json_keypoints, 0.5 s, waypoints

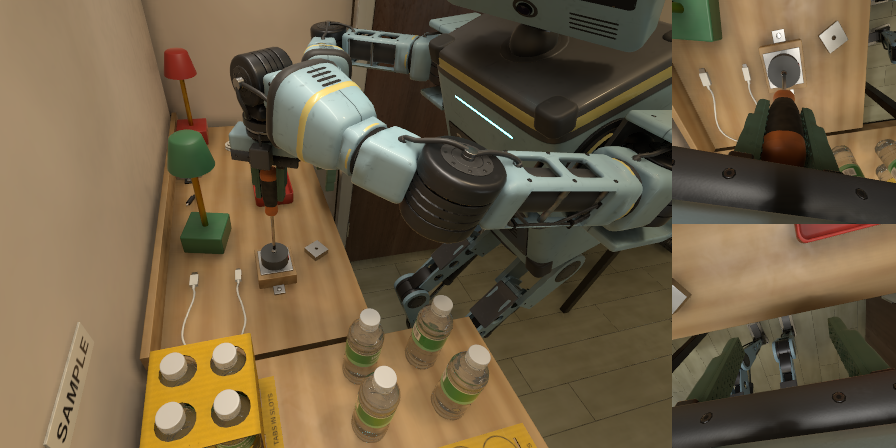R 385 -207 109, 1 0 -100, -8 -100 0, 83. L 553 -35 218, 0 0 -100, -88 48 0, 29. Base. Camera 651 497 631, -30 -68 -67, -94 34 7
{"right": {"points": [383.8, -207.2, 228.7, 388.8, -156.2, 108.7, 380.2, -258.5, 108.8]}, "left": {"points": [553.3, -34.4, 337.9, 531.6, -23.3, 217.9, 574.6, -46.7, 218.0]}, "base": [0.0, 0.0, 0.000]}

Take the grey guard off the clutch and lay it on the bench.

{"right": {"points": [383.6, -207.3, 228.7, 388.6, -156.2, 108.7, 380.1, -258.6, 108.8]}, "left": {"points": [554.3, -34.0, 331.1, 544.0, -35.6, 211.1, 563.9, -33.7, 211.0]}, "base": [0.0, -0.2, 0.000]}
